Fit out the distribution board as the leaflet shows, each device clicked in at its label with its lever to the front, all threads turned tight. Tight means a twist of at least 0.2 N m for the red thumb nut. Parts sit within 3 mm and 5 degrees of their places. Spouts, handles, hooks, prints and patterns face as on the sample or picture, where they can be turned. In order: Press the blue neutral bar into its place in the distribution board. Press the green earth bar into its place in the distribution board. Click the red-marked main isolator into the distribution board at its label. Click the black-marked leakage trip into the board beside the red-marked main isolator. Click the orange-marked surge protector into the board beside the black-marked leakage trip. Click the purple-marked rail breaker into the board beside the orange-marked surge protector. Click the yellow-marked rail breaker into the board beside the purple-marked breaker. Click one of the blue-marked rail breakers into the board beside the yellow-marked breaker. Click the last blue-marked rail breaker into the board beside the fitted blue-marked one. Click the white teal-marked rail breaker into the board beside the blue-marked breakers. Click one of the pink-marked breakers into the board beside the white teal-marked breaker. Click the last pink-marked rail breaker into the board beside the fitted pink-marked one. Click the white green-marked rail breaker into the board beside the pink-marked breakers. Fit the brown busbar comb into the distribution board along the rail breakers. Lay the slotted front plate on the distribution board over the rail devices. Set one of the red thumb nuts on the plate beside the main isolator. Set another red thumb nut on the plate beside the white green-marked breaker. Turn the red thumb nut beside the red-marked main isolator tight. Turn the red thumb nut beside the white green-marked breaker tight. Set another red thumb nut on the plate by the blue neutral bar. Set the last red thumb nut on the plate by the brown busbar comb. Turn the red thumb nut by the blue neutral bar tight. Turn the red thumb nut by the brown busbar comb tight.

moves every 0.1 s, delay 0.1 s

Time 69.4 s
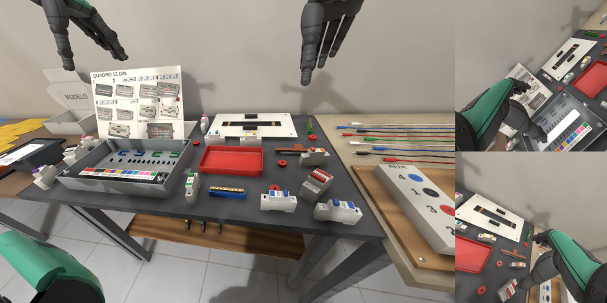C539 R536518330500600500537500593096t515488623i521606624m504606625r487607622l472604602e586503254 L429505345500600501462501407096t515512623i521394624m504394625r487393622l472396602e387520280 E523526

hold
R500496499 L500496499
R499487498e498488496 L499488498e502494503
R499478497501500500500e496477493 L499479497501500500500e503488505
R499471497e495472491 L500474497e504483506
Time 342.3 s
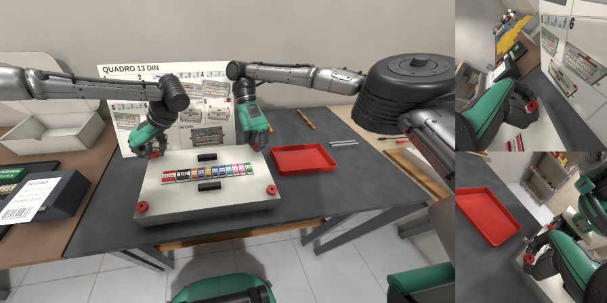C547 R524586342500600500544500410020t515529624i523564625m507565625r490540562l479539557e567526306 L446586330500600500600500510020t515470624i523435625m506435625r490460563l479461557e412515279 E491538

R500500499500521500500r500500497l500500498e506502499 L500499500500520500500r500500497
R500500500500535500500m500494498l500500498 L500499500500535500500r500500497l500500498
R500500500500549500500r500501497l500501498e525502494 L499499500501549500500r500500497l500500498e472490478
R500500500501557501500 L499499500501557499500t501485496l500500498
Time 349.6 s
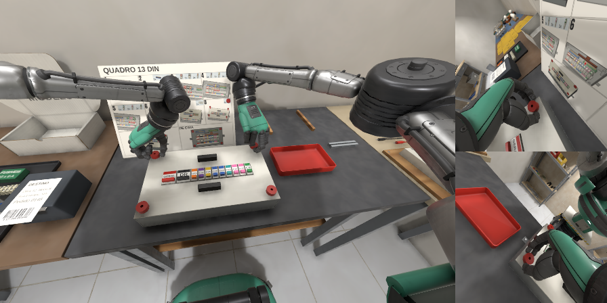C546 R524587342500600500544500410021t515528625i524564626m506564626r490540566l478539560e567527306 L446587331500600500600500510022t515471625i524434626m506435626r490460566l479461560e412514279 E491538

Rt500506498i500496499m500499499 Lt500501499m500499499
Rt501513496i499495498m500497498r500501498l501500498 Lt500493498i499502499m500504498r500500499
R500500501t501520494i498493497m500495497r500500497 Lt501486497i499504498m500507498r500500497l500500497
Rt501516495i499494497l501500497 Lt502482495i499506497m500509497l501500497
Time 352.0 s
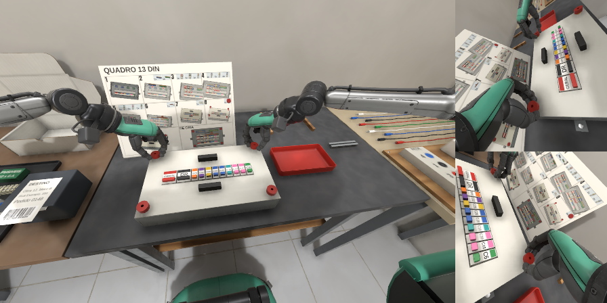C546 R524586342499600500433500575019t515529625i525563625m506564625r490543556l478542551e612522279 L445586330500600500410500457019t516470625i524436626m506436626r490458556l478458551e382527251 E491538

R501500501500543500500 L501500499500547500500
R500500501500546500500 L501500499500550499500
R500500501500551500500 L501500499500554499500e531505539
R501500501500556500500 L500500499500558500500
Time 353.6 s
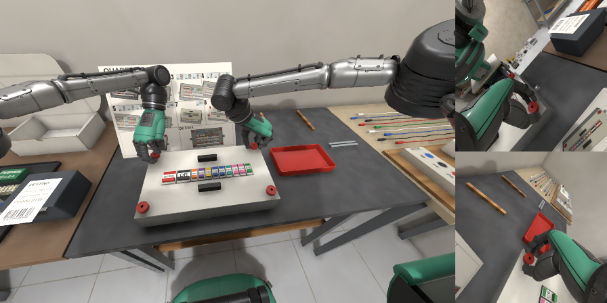C546 R524587342500600501598499521024t515526625i525565625m506566625r490543556l478542551e573516303 L445587331500600500515500599024t516474625i524435625m506435625r490458556l478458551e416528283 E491538

Ri499507500r500498504l501498503 L500500500t499506499m500494500r500500504l500502504
Rt500497500i499505500m500503500l501498506 Lt499504500r500501503l500501503
Rr500499506l500500504 Lt499501500r500501506l501501505
Rl500499503 Li499499500r500500504
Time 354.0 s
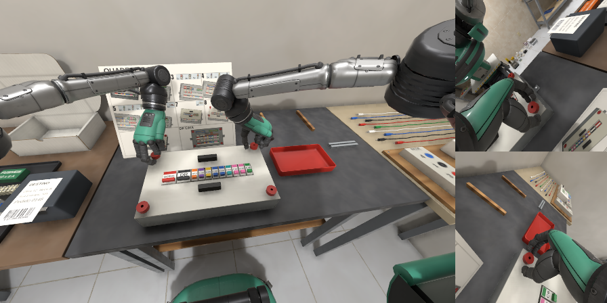C546 R524587342500600501598499521035t515522625i524572625m506571625r490541560l478540555e573516303 L445587331500600500515500599035t516479624i524429626m506429625r490459560l478460554e416528283 E491538

Rr500500504l500500502 Lr500500504l500500503
Rr500499503 Ll500500502
Rt500501500r500500502l501500502 Lr500500502l500500502
Rr500500502
R500500499500497500500t500499500i500501500m500502501 L500499500500497500500t500501500i500499500m500499500r500501502
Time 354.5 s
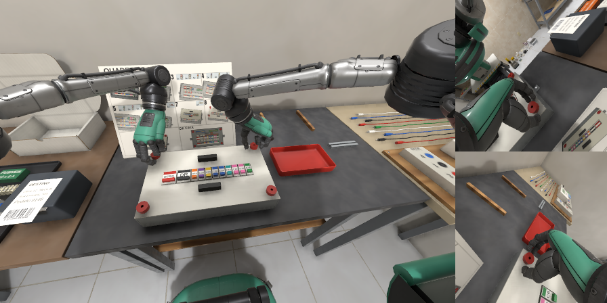C546 R524587342500600501598500521034t515522625i524572625m506571625r490540565l479539559e573516303 L445587331500600500515500599035t515478624i523428626m506428625r490459565l478460559e416528283 E491538

R500500499500486500500l500500501 L500499500500485500500l500501501
R500499500500472500500m500502500 L500499499500471500500
R501498500500457500500e528489487 L500499499500457500500e480504490
R501497500500446500500 L500498499500447500500
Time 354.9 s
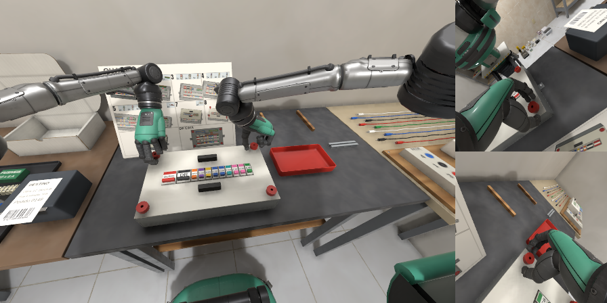C546 R524587342500600500582500557037t515521625i524573625m506573625r490540566l478539559e580513300 L445587331500600500475500597036t515479624i523427626m506428626r490460566l478461560e411529281 E491538

R501498499500442500500e547496477 L500498499500442500500e462500475
R501499499500442500500 L500498499500441500500
R500499500500443500500e548508470 L500498499500441500500e458497463
R500499500500444501500 L500499499500442500500
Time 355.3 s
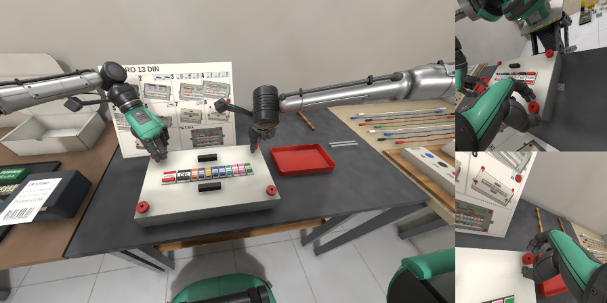C546 R524587342500600500521500598037t515521625i524573625m506573625r490540566l478539559e595513292 L445586330499600500416499554036t515479624i523427626m506427626r490460566l478461560e399529273 E491538

R500499500500447501500e535512472 L500499499501444500500e465494458
R501499501500451501500 L501500499501447500500
R501499501500457501500 L501499500501452499500
R501500501500461501500 L501499500501457499500e486488473
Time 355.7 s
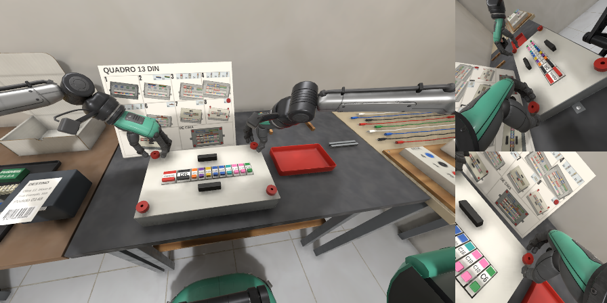C546 R524586342501600500448500585037t515521625i524573625m506573625r490540566l478539559e609517281 L445586330499600499403499476036t515479624i523427626m506427626r490460566l478461560e385527257 E491538

R501500502500462501500e503511499 L500499500501459500500
R501499502500462501500e501521503 L500499500500460500500
R501501501500461500500 L501500499500461500500
R500500501500460500500 L501500500500462500500e498497496
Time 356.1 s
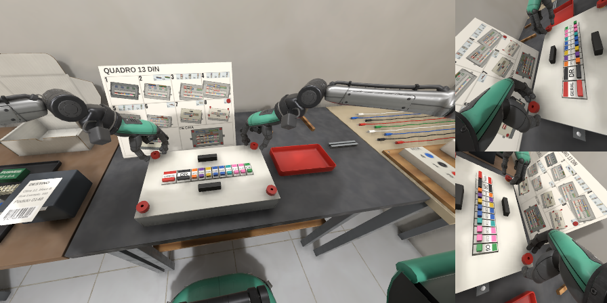C546 R524586342500600500407500538037t515521625i524573625m506573625r490540566l478539559e611525281 L446586330500600500439500420036t515479624i523427626m506427626r490460566l478461560e381520247 E491538

R499500501500458500500 L501500500500461500500e499506503
R499500500500453500500 L500500501500456501500
R499500500500448500500 L500500501500452501500
R500499500500444500500 L500499502500448501500
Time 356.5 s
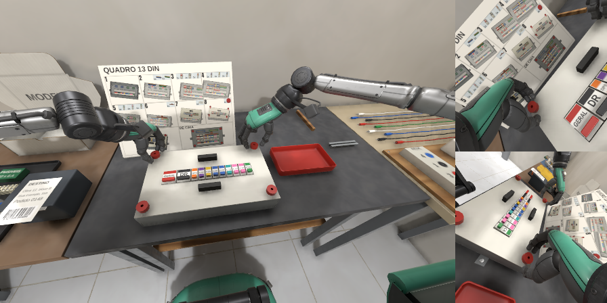C546 R524586342500600500402500480037t515521625i524573625m506573625r490540566l478539559e605528288 L446586330500600500489500401036t515479624i523427626m506427626r490460566l478461560e381521248 E491538

R500500499500442500500e454503530 L500500502500445501500
R499500499500441500500 L500500501500443501500
R499500500500441499500t500501500i500499500m500498500e448495523 L500499500500442501500i500501500m500501500
R500502500500441498500 L500501500499441501500t500494499i500504499m500503499r500500499l501500499e540500540
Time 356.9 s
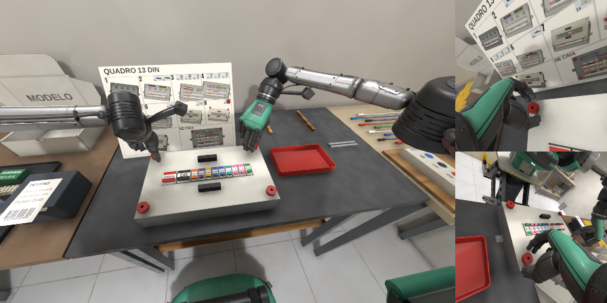C546 R524586342498600499451499413037t515521625i524573625m506573625r490540566l478539559e587531300 L446586331501600500565500424036t515479624i523427626m506427626r490460566l478461560e391519262 E491538

R501501500501443498500 L500502500499443501500t500499500i500501500m500501500r499500500l501500500
R501501499501452498500e472495506 L501501499499452501500e534495526
R501501499500464498500t500504500i500497500m500498500 L501502498499464501500t500500501i500502500m500502500e530487517
R501500500500479499500t500509500i500491500m500492500 L501499499500479501500t500494500i500508500m500508500
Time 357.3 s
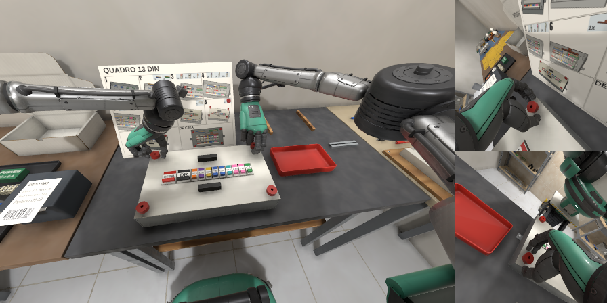C546 R524587342500600499524499403035t515522625i524572625m506571625r490540566l478539559e570529305 L446587331500600500599500489033t515477624i523429626m506429625r490460566l479461560e406518276 E491538

Rt500507500i500493500m500494500 Lt500489500i500512500m500511500
R500500500501499499500t501510498i499495499m500495499r500500499l501500499 L500500500t500496499i500502499m500502499
Rt502520493i498492497m499492497r500500497l501500498 L500500500t501488497i499505498m499505497r500499498l500499498
Rt503531487i498486495m499487494l501500497 Lt503476491i498509496m499510495r501500497l501500497
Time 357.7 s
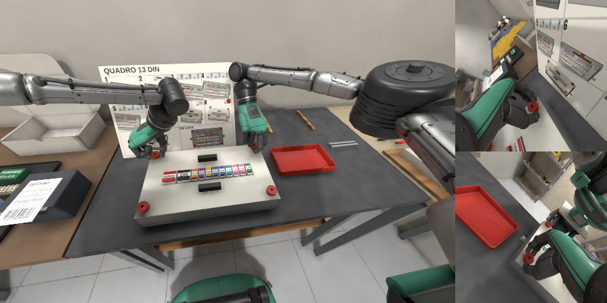C546 R524587342500600500536499407021t515529625i524565625m506565625r490540566l479539559e568528306 L446587331500600500600500501022t515472624i524435625m507434625r490460566l479461560e410516278 E491538

Rt503531487i498485495m499487494r500500497 Lt504470487i498514495m499514494l501500497
Rt504531487i498484494m500486494r500500497l501500498 Lt504472488r500500497l501500497
R501499499500502500500r500500497l501500498 L499499499500502500500t503471488i498516495m500516494r500500497e500496499
R501499499500513500500r500500497l500500498 L499499500500513500500r500500497l500500498e495493495
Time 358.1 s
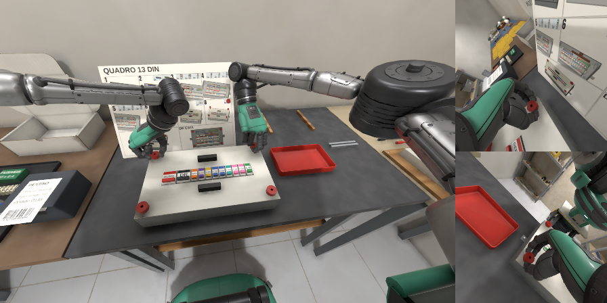C546 R524587342501600500536500407018t515531624i524564625m506564624r490540562l479540556e567528306 L446587331500600500600500501018t515469623i524436625m505435624r490460563l479461556e410516278 E491538

R500499499500526500500r500500497l500500498 L500499500500525500500r500500497l500500498
R500499500500540500500e519502496 L500499500500539499500l500500498
R500499500500550500500i497485495r500501497l500501498 L500500500500550499500t503470487i498514495r500499497l500499498
R500499500501555500500 L500499500500555500500e465495468
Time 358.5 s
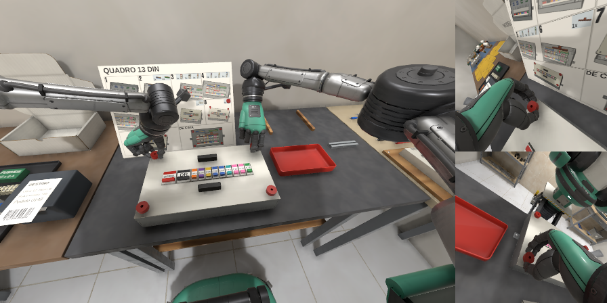C546 R524587342501600500482500402018t515531624i524564625m506563624r490540559l479540553e575529304 L446587331500600500586500448018t515469624i524437625m506436625r490460559l479460553e401513271 E491538

R500499500500556501500 L500499500500555500500
R500499500500556501500r500501499l500501499e549498478 L500499500500554499500m499514494r499499498l500499499e464506463
R500499500500555501500 L500499500500552499500
R500499500501554501500e544494471 L500499500501550499500e475510466
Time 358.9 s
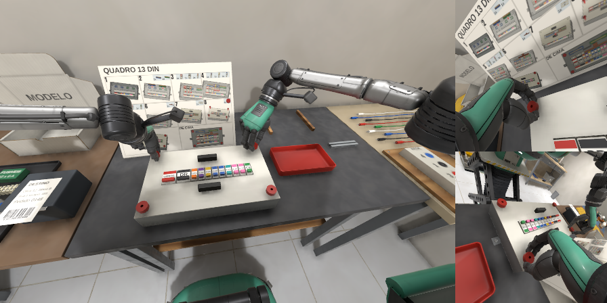C546 R524587342501600499422500438018t515531624i523564625m506563624r490541557l478541552e590529299 L446587330499600499532499405018t515469624i524437625m506436625r490459557l479459552e390514260 E491538

R500499501501552501500r500501499l500501499 L500499500501548499500r500498499l500499499
R500499501500549501500 L500499500500545499500
R500499501500545501500e523492477 L500499500500541499500
R500499501501541501500 L500499500500539499500
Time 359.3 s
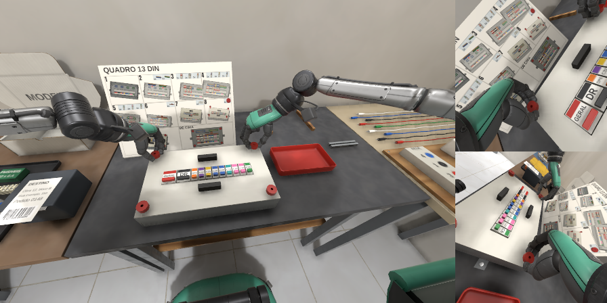C546 R524587342500600499400500508018t515531624i523564625m506563624r490542556l478542551e606527287 L446587330499600500464499407017t515469624i524437625m505436625r490457556l478458551e382518248 E491538

R500499501501539501500 L500499500500538499500
R499499501500539501500e506487490 L501499500500539499500
R499499501500539500500e503492496 L501499500500540499500
R500500500500539500500 L501499500500542499500
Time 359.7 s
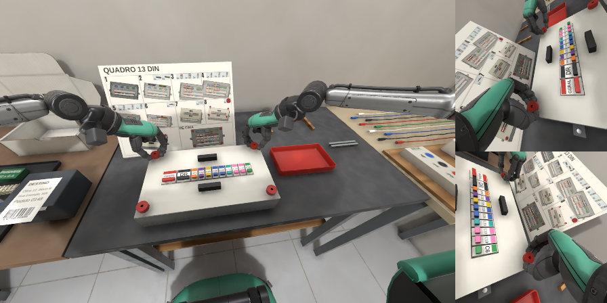C546 R524587342500600500421500561018t515530624i523564625m506563624r490542556l478542551e612523280 L445587330500600500420499440017t516469624i524437625m505436625r490457556l478458551e381522248 E491538

R500500501500542500500 L501499500500546500500
R500499501500545500500 L501499500500549500500e520508533
R500499501500548499500t503531487r499501500 L501499499500552499500
R500500501500551499500 L501499499500554499500e532505540
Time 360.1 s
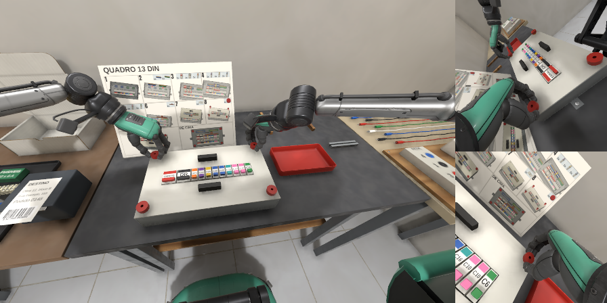C546 R524587342499600500472500596018t515531624i523564625m506563624r490542556l478542551e610521282 L445587330500600500400500504017t516469624i524437625m505437625r490457556l478458551e386527258 E491538

R500500501500554499500 L501500499500556500500
R500499501500550499500 L501500499500552501500
R500499501500541499500e463495523 L501499499499542501500t499470487e532499526
R500499500500534499500e468493517 L500499498499533501500
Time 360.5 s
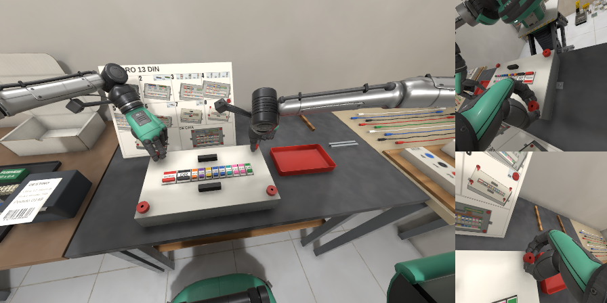C546 R524587342499600500543500591018t513531624i523563625m506563624r490543556l478542551e596518293 L445587331501600501430500571017t519469624i524437625m505438624r490457556l478458551e400530273 E491538

R500499500500529498500 L500500498500529501500
R501500500499526499500e475498511 L500500498500527502500
R501500500499524499500 L500500498500525502500t495470487i497515495m501511495
R501500499499522499500 L499500498499522502500
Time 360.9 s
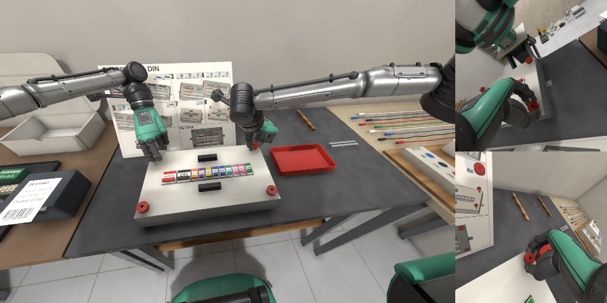C546 R524587342499600501575500566018t511531624i523563625m506564625r490543556l478542551e585516299 L445587331501600501464500593016t521469624i524436625m505439624r490457556l478458551e409530280 E491538

R501500499499519499500 L499500499499519501500
R501500499499517499500t508531487i498486495m499485493 L499500499500518501500t492470487i498516494m501510495
R501500499500516499500 L498500498500516502500
R500500499500515500500e489499503 L498500499500515502500e506495502
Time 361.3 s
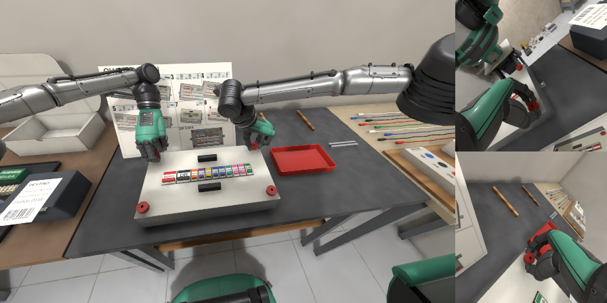C546 R524588342500600501591499541017t510531624i524563625m506564624r490543556l478542551e578518302 L445587331501600500492500600017t521469624i523436625m506439624r490457556l478458551e414529282 E491538

R500500499499513500500t511531487e489494502 L498500499500514501500t490470486
R500500499499512500500e489491501 L498500499500512501500
R500499499499510499500 L498500499500510501500t489470487
R500499499499507499500t513531487i497485495e493497501 L498500499500508501500
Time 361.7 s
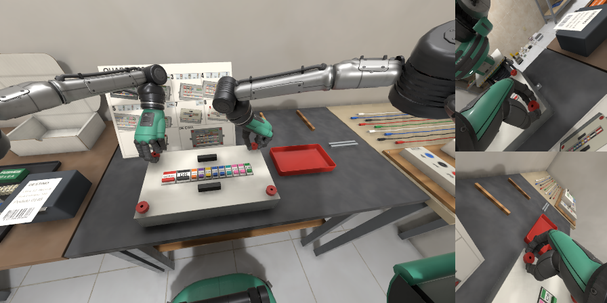C546 R524587342501600501597499525017t509532623i524563625m506564624r490543556l478542551e573515303 L445587331500600500509500600016t519469623i523438624m506436625r490457556l478458551e415528283 E491538

R500500500500504500500 L501500499500506500500t490471487i499512496
R501499499500503501500
Rt514530487i497484494 L502500499500502501500
R500500500
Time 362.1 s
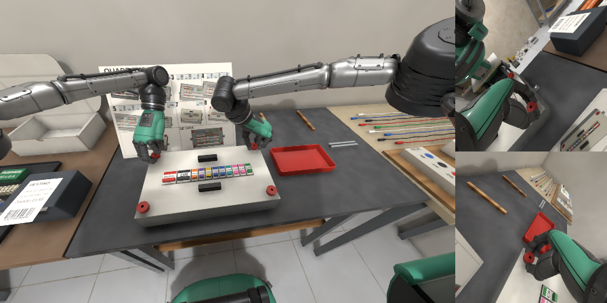C546 R524588342500600500598500521017t510532623i525563625m506563624r490543556l478542551e573515303 L445587331501600500513500599016t519468623i524439624m506436625r490457556l478458551e416528283 E491538

Lt489471487m500514494
Rt515530487i496484494
R500499500500494500500t509518494i497491497m500492497
R501498500500482500500t500502500i500499500m500499500
R501498501500468500500t499499500i501500500m500501500e519489491
